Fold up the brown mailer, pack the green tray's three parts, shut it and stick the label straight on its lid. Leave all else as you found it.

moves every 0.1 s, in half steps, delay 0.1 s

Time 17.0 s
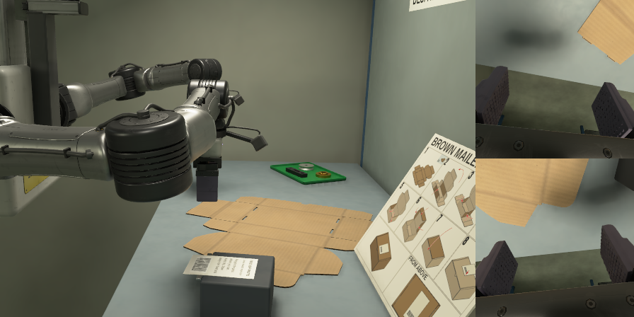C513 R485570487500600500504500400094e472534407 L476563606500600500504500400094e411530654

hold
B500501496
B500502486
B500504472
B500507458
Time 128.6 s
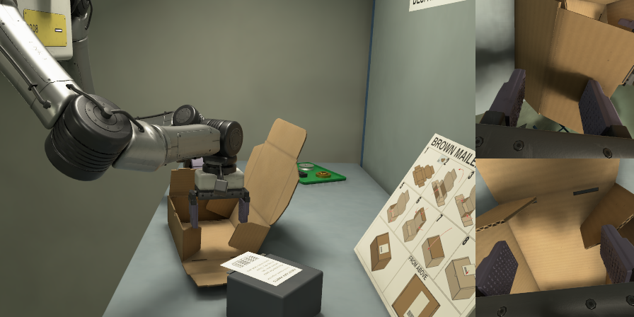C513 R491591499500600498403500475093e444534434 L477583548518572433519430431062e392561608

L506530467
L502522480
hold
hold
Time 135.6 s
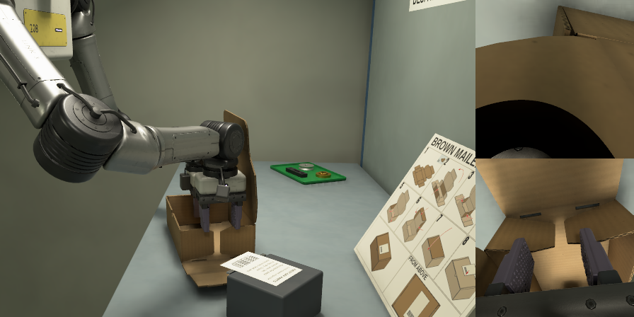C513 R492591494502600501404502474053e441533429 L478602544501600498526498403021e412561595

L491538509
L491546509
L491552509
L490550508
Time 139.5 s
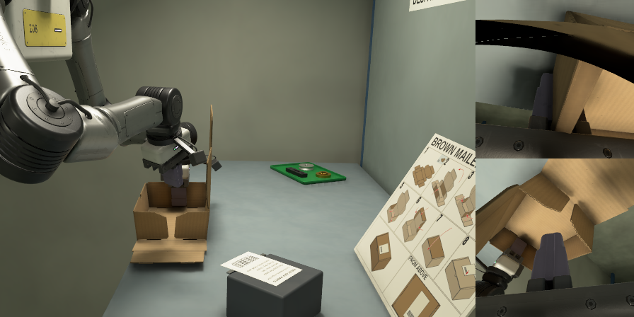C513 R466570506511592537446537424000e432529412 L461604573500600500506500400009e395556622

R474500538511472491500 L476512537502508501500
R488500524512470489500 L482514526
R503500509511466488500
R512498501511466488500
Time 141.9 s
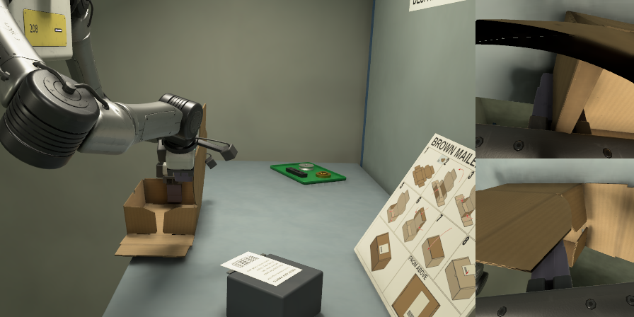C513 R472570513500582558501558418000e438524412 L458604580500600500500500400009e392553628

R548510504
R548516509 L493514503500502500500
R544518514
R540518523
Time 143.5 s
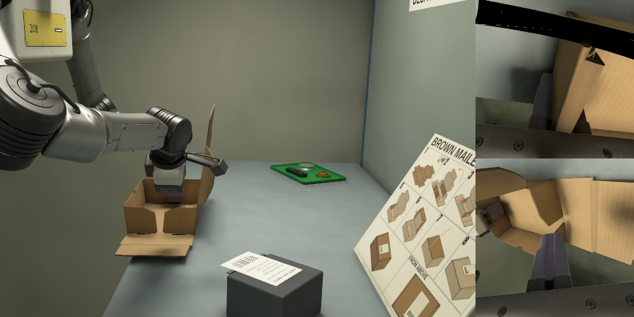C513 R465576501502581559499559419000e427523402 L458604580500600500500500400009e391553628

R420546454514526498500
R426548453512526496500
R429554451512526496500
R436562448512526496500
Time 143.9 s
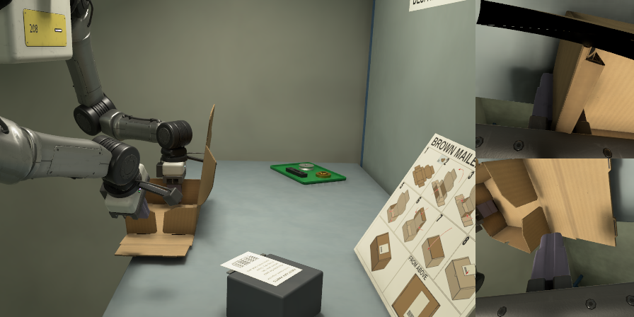C513 R449585491515575564486566426000e407524393 L458604580500600500500500400009e391553628

R446568445512526496500
R451572448514524498500
R456576455514524498500e422520507
R475584483511522498500e434548532
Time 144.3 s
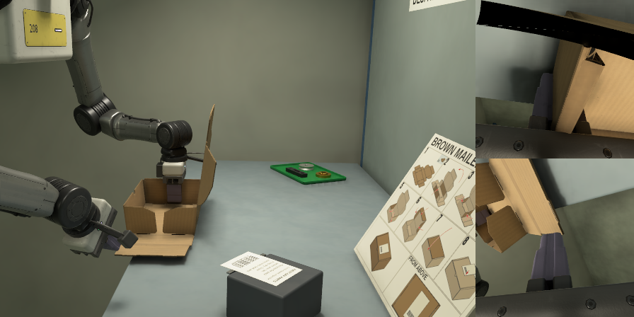C513 R438599481528568567475573436000e390524389 L457604580500600500500500400009e391553628

R496588517507518497500
R521568554504510498500
R530542569
R523516550
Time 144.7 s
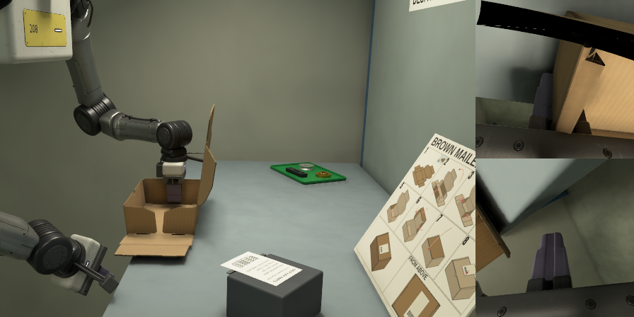C513 R436615483538564567469577444000e382536398 L457604580500600500500500400009e392553628

hold
R497500498
hold
hold
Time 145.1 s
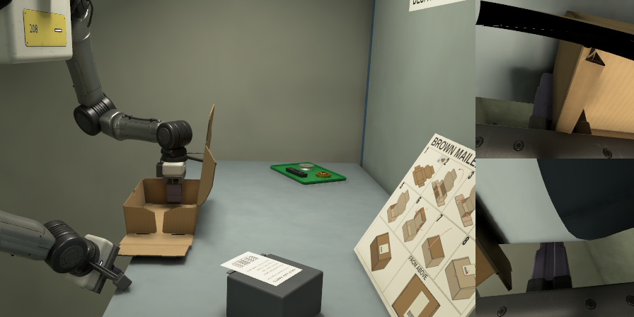C513 R439617489538564567469577444000e383541404 L457604580500600500500500400009e392553628

R499492502
R499480502
R498456499
R501438496
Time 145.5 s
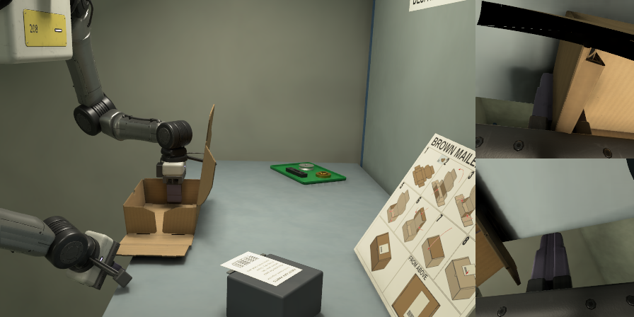C513 R439614490538564567469577444000e382540403 L457604580500600500500500400009e392553628

R514440498500496500500
R533452501500490500500
R554462506500484500500
R563466507500478500500
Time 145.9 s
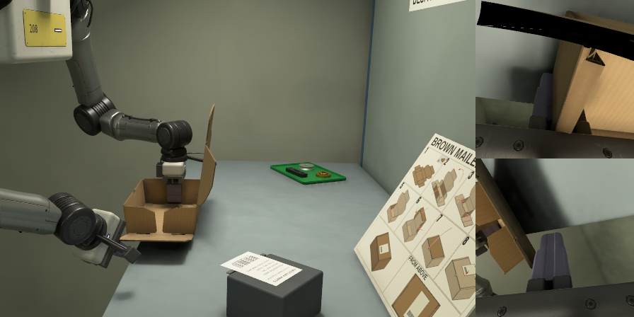C513 R444603489535564569471577443000e384536399 L457604580500600500500500400009e392553628

R564464510500476500500
R554458513500474500500
R528454522499470502500
R509452528499466502510
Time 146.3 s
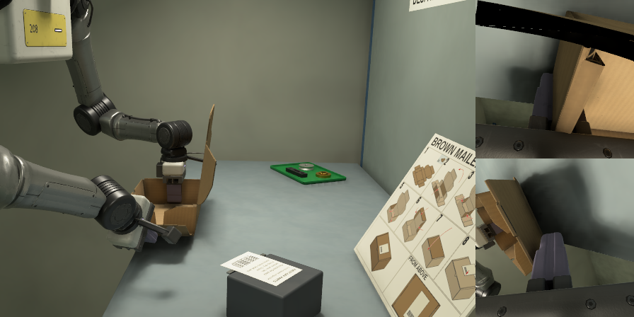C513 R456595492522564573482577439000e405529396 L457604580500600500500500400009e391553628

R498456530499464502508
R498464530497466500518
R498474528497474500500
R499480526497482500525
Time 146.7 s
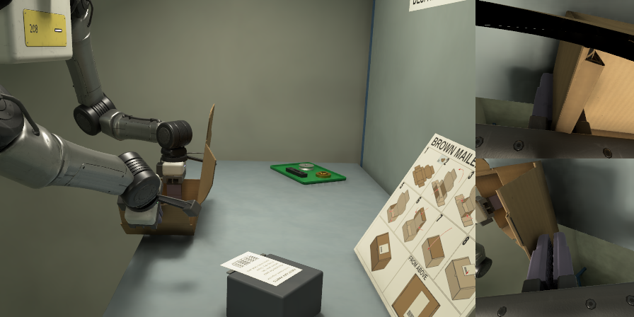C513 R457586498504565575497576435008e418523397 L457604580500600499500499400009e391553628

R498484523
R497488525497498500531
R497490525
R499492526498500499524
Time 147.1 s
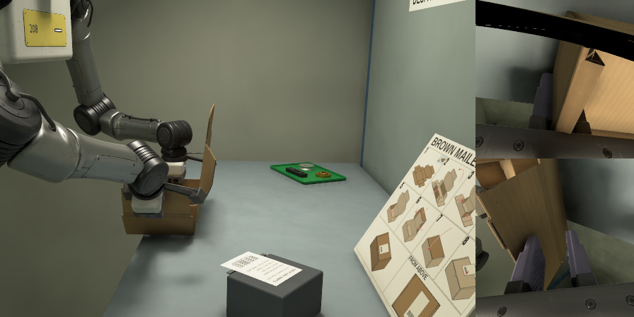C513 R457583503499567574500574433031e423523400 L457604580500600499500499400009e391553629

R499496526497500500500 L496514499503500500500
R497498525497500500518
R497500525497500500500
R497500529
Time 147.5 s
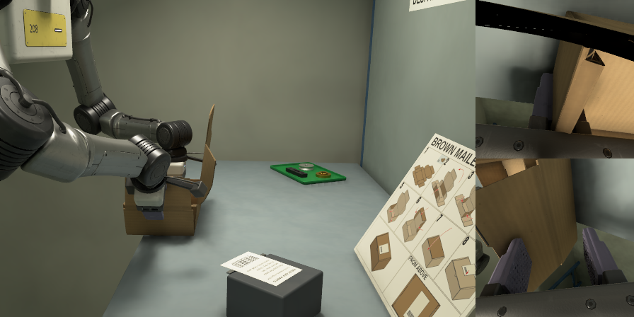C513 R457583509500568573500573432062e425526403 L457604580500600500500500400009e391553628

R498502548496500499500
R498502562496500499500
R496508561496500499500
R497518547
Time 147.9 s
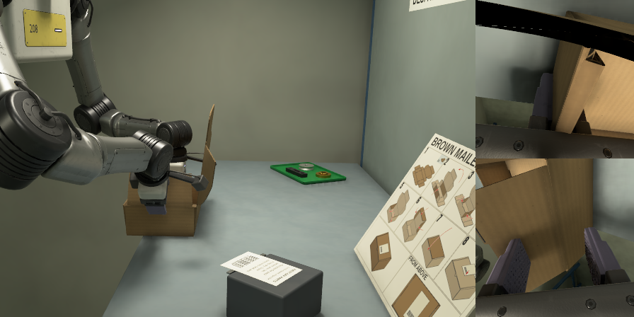C513 R457583519500570571500571430062e428530410 L457604580500600500500500400009e392553628

R496526537
R495530531497498500500
R496524524486498500500
R497518515473500501500
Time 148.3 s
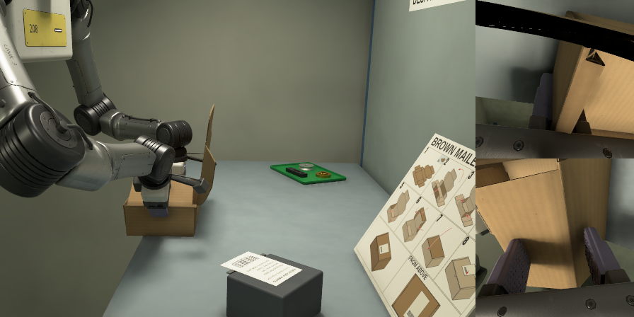C513 R457588526500572570501570428062e430535418 L457604580500600501500501400009e392553628

R499514509466500500500
R498512506463500501500
R498512506461500500500
R498514506461500500500
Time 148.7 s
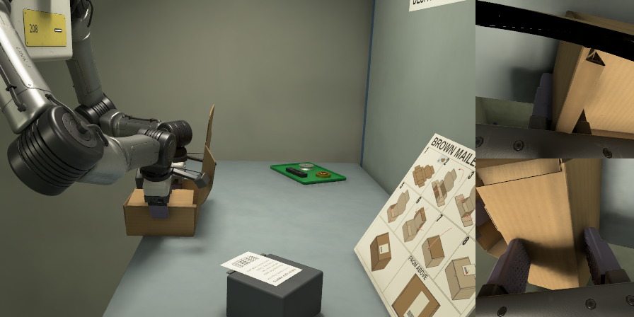C513 R457590528500586551500551414062e435537426 L457604580500600500500500400009e392553628

R497514505464498499500
R498514503464498499500
R498516503463500501500
R498516503463500501500
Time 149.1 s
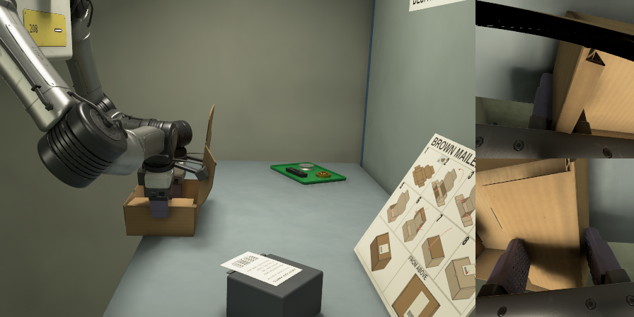C513 R457592529500596526501526404062e441537436 L457604580500600500500500400009e392553628

R497516500464500499500
R497516500466498500500
R497510500477498501500
R497506500
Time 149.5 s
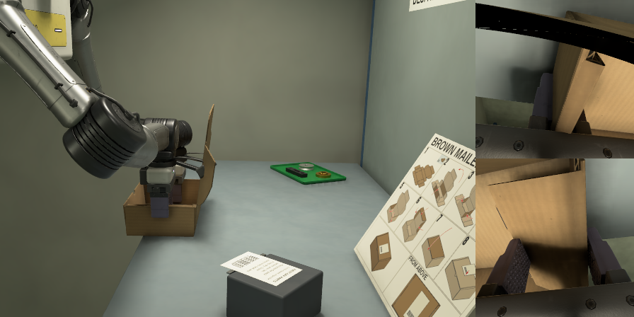C513 R457595529500600502501502400063e447536447 L457604580500600500500500400009e392553628

hold
R497504500500500500500
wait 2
R497512491500498500481
R497524483
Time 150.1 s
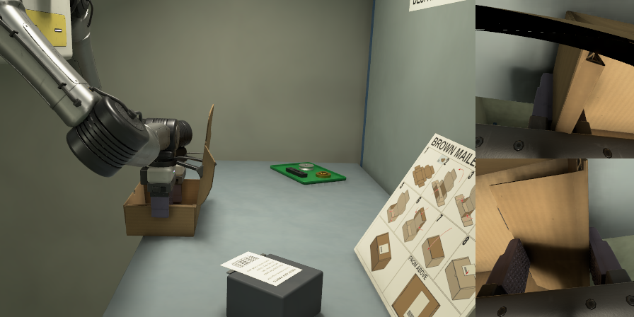C513 R457595529500600500500500400063e447536449 L457604580500600501500501400009e392553628

R497536483
R498538489500500500472
R497532491
R497528491502500501490
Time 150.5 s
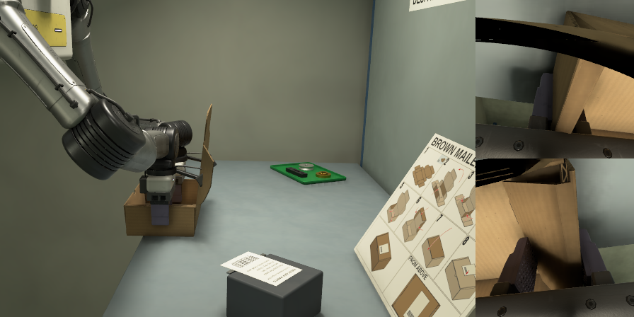C513 R457600526501600499501499400041e446537448 L457604580500600501500501400009e392553628

R496522492503498502490
R496518488502498501490
R498512486500500500490
R499508484499500502469
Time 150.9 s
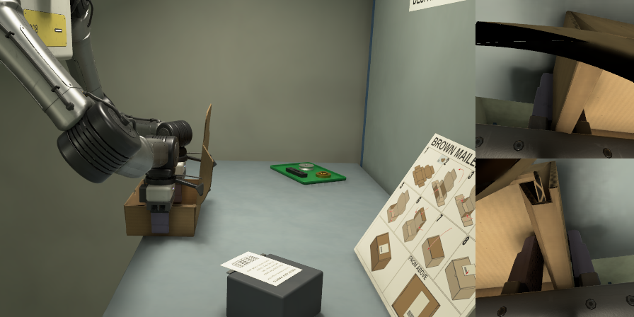C513 R457604525500600501501501400031e444538446 L457604580500600500500500400009e392553628

R498508486
hold
hold
hold
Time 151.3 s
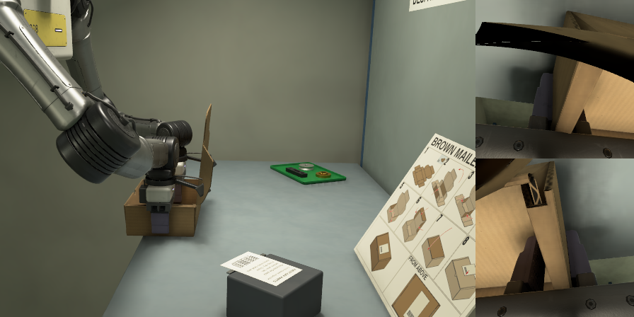C513 R457604524500600502501502400025e444538445 L457604580500600500500500400009e392553628

hold
hold
R497516500500498500505
hold
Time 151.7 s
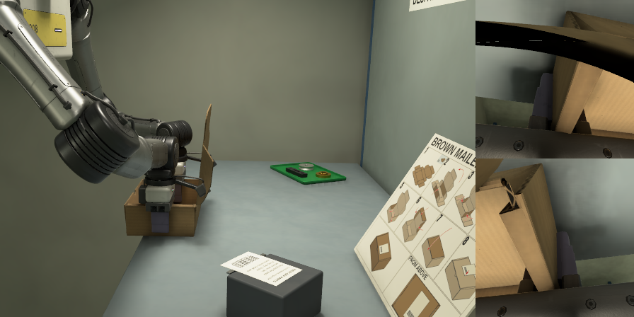C513 R457604523500600500500500400008e444537444 L457604580500600501500501400009e392553628

hold
R497500500500500500500 L497500500500500500500
hold
R498498499
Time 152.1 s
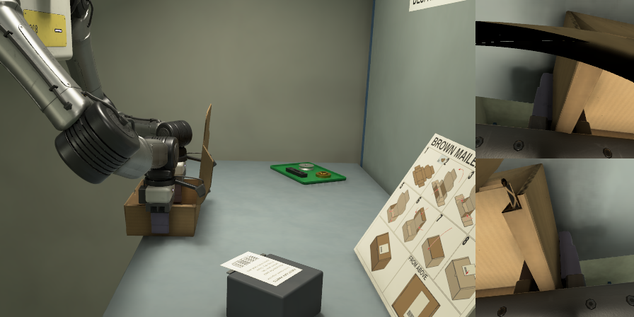C513 R457604523500600500500500400014e444538444 L457604580500600500500500400009e391553628

hold
hold
R501518498 L501506498
R501532498500498500500 L500512497500502500500
R501530496
